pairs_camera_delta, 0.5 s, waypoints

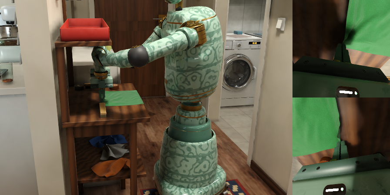R -264 -53 1789, 0 95 30, -98 6 -18, 2. L -227 14 1584, -1 95 32, 98 -5 18, 2. Base. Camera 1324, 0 -95 -31

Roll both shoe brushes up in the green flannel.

R: position x=-40 y=+7 z=-6 rotation rx=-0.2 ry=+0.2 rz=+0.1 grip=-2 | L: position x=-40 y=+6 z=-6 rotation rx=+0.4 ry=+0.2 rz=-0.1 grip=-2 | base forward=+0 left=+0 turn_left=+0.0
